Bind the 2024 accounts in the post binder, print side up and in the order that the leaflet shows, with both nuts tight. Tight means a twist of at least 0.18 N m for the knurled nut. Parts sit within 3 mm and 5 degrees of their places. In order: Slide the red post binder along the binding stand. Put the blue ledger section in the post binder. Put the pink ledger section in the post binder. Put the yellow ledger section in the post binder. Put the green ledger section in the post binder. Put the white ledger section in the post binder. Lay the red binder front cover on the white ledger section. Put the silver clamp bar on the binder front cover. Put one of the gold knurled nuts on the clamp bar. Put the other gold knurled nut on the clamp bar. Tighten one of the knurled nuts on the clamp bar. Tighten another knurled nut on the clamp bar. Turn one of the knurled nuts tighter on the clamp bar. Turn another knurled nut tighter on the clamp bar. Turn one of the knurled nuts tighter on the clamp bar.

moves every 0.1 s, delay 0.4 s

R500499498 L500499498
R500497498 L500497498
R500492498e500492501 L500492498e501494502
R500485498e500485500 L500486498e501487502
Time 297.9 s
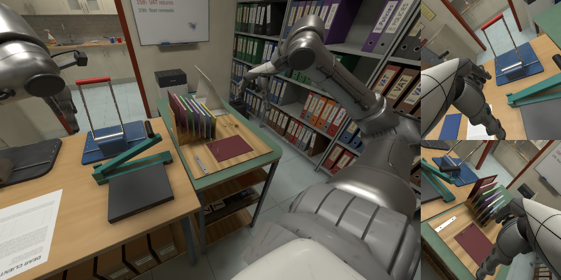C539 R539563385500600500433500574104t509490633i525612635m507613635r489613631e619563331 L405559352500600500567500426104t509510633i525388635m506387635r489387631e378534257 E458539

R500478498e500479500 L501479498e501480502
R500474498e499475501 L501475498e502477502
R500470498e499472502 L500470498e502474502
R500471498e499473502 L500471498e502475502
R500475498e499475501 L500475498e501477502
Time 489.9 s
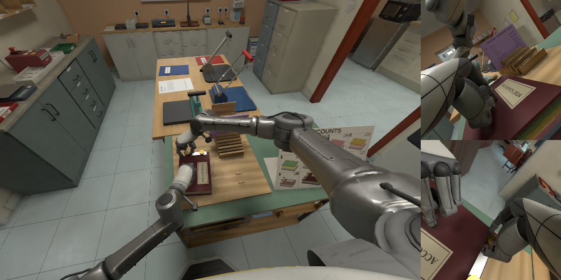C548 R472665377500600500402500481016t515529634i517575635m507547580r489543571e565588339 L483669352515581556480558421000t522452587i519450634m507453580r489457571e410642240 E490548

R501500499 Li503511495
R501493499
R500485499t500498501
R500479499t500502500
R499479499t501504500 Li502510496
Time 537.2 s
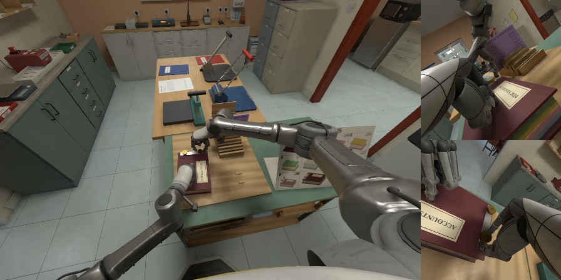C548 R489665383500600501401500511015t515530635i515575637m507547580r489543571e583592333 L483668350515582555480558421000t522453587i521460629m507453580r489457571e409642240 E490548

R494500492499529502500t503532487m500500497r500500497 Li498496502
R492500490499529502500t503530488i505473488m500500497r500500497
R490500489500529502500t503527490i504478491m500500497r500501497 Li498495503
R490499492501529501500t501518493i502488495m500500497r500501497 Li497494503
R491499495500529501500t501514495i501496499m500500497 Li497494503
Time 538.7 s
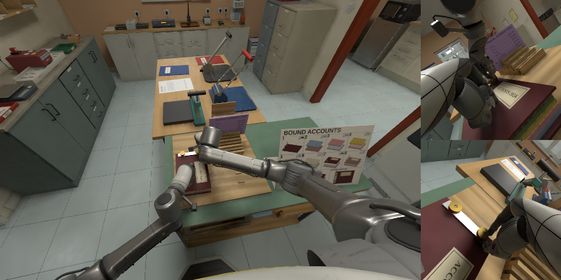C548 R490666383501600500464501593005t516536634i517569636m507546575r490544567e576619316 L482668351515582555480557420000t522452587i520454632m507453580r489457571e408641241 E490548

R500499499t499494500i499504499 Li499498501
Rt498491500i499509500m500501502
Rt499492500
Ri500505500
hold
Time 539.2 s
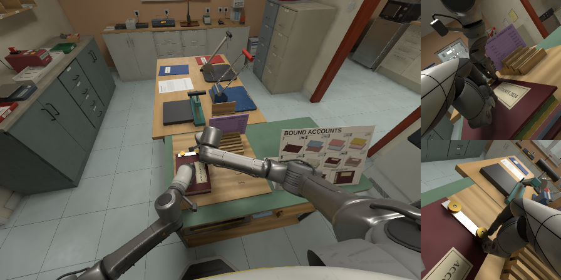C548 R490665382501600500464500593007t516534634i517569636m507546579r490544572e577619315 L482668351515582555480557421000t522452587i519449634m507453580r489457571e409641240 E490548

hold
hold
L500500499
hold
hold
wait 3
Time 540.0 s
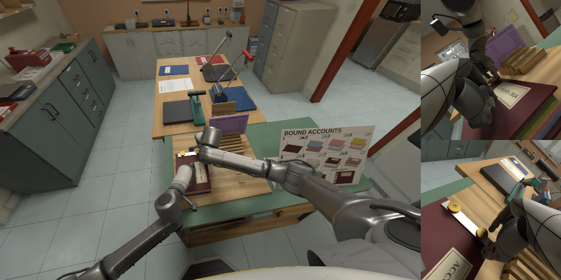C548 R490665382501600500464500593021t514525634i516577636m507547580r490544572e577619315 L482668351515582555480557421000t522452587i519448634m507453580r489457571e409641240 E490548

hold
R500499498
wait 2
R500499499500499500500
R496499498500496500500
R492499496500492501500
R491499496500491501500
R492499496500490500500
R496499497500487500500
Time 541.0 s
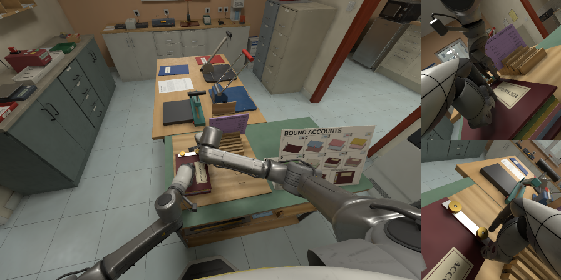C548 R490665382501600500464500593021t514525634i516577636m507547580r490544572e577619315 L482668351515582556480557421000t522452587i519448634m507453580r489457571e409641240 E490548

R499499499500484500500
R501499500500482501500
R501499499500481501500
R501499499500481501500
R501498500500481500500 Li500502500
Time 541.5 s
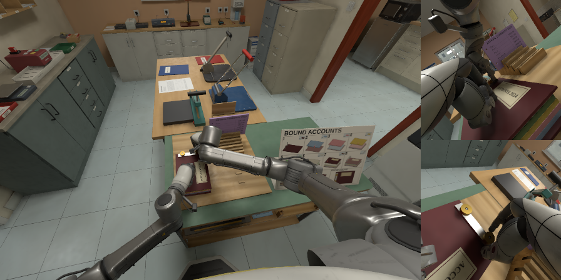C548 R486665381501600500448500585021t514525634i516577636m507547580r490544572e578617317 L482668351515582556480557421000t522452587i519448634m507453580r489457571e409641240 E490548

R501499499499481500500
R501498500499482500500 Li500501500
R500499499500489501500 Li500499500
R500499499500496501500 Li500498501
R500499498 Li500499500
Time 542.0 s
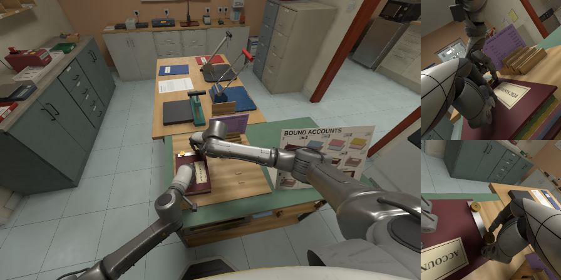C548 R486665381500600500424500566021t514525634i516577636m507547580r490544572e583609322 L482668351515582556480557421000t522452587i519448634m507453580r489457571e409641240 E490548

Li500498501
Rt501503500i500499500 Li499500500
Rt501506500i500495500 Li500501500
R499499499t501509500i500492500 Li500501500
Rt501504500
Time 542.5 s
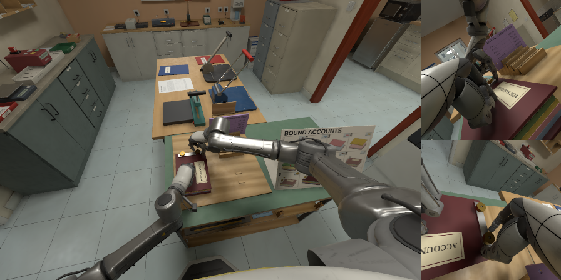C548 R486665381500600500413500549021t514525634i516577636m507547580r490544572e585604326 L482668351515582555480557421000t522452587i519448634m507453580r489457571e409641240 E490548

Rt500503500i500495500
Rt501505498i501494498r500500499
R500499499500501500500t503517495i503482494m500500497r500500497
R500499499500508500500t505528489i505471488
R500499499500516500500t505526490m500500496r500500497e495512492
R500499498500520500500t506528489i505471488m500500497r500500497
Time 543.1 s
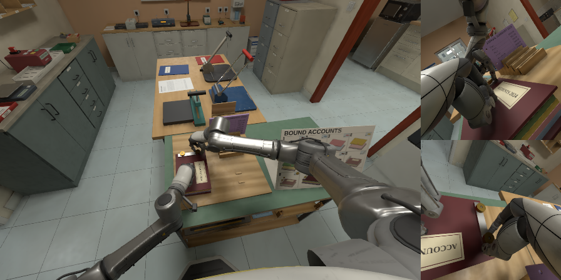C548 R486665381500600500413500549011t515532634i516572636m507547580r490544572e584604326 L482668351515582556480557421000t522452587i519449634m507453580r489457571e409641240 E490548

R500499498500520500500t503529488i505470487m500500497r500500497
R500499498501520499500t503529488m500500497r500500497
R500499499501520499500t503529488m500500497r500500497
R499499498500520500500t503529488i504469487m500500497r500501497
R499499498500520500500t503529488m500500497r500501497
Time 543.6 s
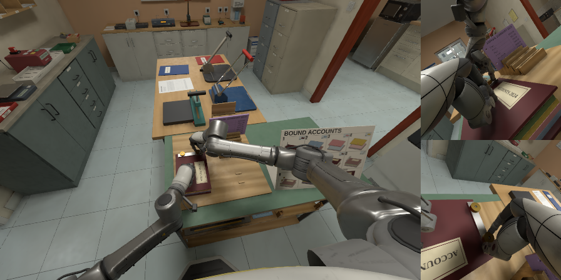C548 R486666381500600499426500567008t516534634i516569635m507547576r490544567e583609323 L482668351515582555480557421000t522452587i519449634m507453580r489457571e409642240 E490548

R499499498500520499500t503529488m500500497
R499499499501520499500t503529488m500500497r499501498
R499499498501520499500t503529488i504470487m500501498
R499499498500520500500t503529488m500501498r500501499e481508496
R500499499500521500500t503529488r500501499 Li500498500
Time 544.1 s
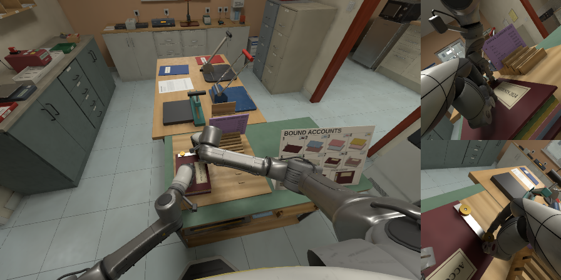C548 R486666381500600499455500589008t516534634i518569635m507547571r490545562e577618316 L482668351515582555480557421000t522452587i519449634m507453580r489457571e409642240 E490548

R500499499500519499500t503529488
R500499498500512499500t503529488i505471488
Rt503529488 Li499497501
Rt503529489 Li499496501
Rt503529488i501470487
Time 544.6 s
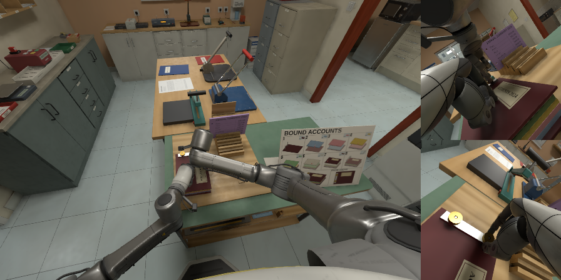C548 R486665381499600500486500599009t516534634i516569635m507548568r489546560e568623313 L482668351515582555480557421000t522452587i519449634m507453580r489457571e409641240 E490548

Rt502522492i499475490
Rt501508498i500492498
Rt500499500i502500500
Ri503500500 Li499496501
R500499499i501500500
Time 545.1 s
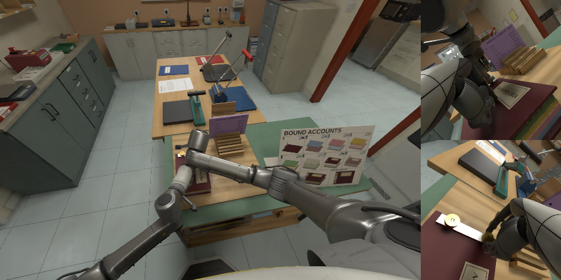C548 R486665381500600500497500600008t516534634i520569635m507548567r489546560e564624312 L482668351515582555480557421000t522453587i519449634m507453580r489457571e409641240 E490548

Rt500499500i501500500 Li499495501
Rt500497500i502502500
Rt500496500i502504500 Li499495502
Ri501503500m500500501r500500501 Li499494502
Rt499496500i497502500m500499506r500498505 Li500498501
Ri495500499m500498508r500497507 Li500503499
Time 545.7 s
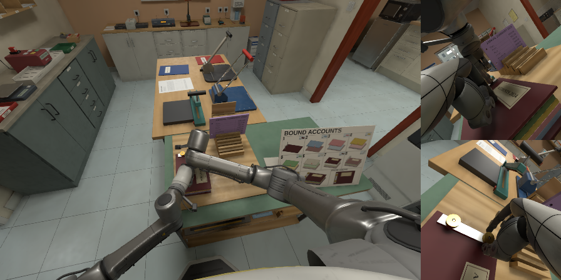C548 R486665381500600500497500600012t515531634i521572636m507548567r489546560e564624312 L482668351515582555480557421000t522453587i519449634m507453580r489457571e409641240 E490548

Rm500498508r500497507
Ri497500500m499500506r500499506
Ri498501500m499501504 Li500501500
Rm500501503
Rr500500501
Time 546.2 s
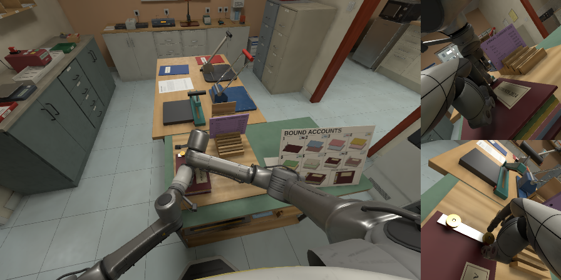C548 R486665381500600500497500600018t515526634i519575635m507547574r489544566e564624312 L482668351515582555480557421000t522452587i518446635m507453580r489457571e409641240 E490548

Rm500500501
R500499499501499500500
R500499499501492500500
R501499499500485500500
R501499499500481500500
R501499499500480500500
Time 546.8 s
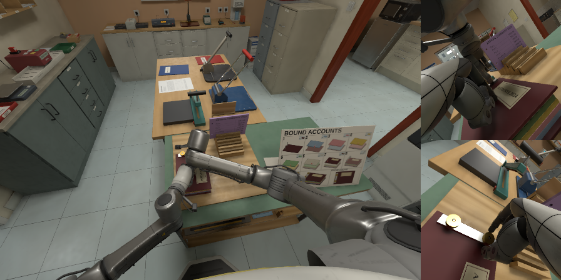C548 R486665381500600500497500600019t515526634i516576635m507547580r489543571e564624312 L482668351515582556480557421000t522452587i519449634m507453580r489457571e409641240 E490548

R501499499500480501500
R501498499499480501500e519486510
R501498499499480501500
R501499500500480501500
R501499500500480501500
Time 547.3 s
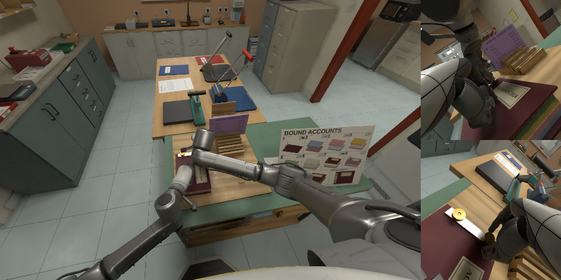C548 R486665381501600500475500597019t515526634i516576635m507547580r489543571e571621314 L482668351515582556480557421000t522452587i519449634m507453580r489457571e409641240 E490548

R501498499500480500500
R501498499500480500500
R501498499499480501500
R501499499499480501500
R501498500500481501500
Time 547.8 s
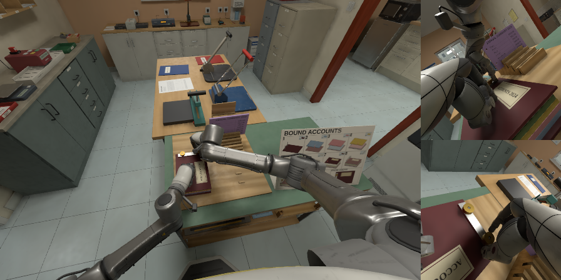C548 R486666381500600500439500579019t515526634i516576635m507547580r489543571e580615319 L482668351515582556480557421000t522452587i519449634m507453580r489457571e409641240 E490548

R500499499500488500500
hold
hold
hold
hold
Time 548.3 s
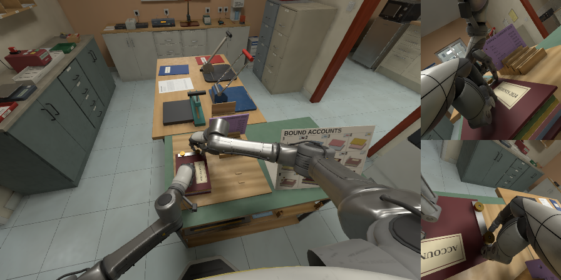C548 R486665381500600500415500552019t515526634i516576635m507547580r489543571e584605325 L482668351515582556480557421000t522452587i519449634m507453580r489457571e409641240 E490548

Rt500501500i500499500
R499499500t501504500i500496500
Rt501507500i500492500
R499499499t501509500i500490500
Rt500506499i500494499
R500499498500501500500t501515495i502484494m500500497r500501497
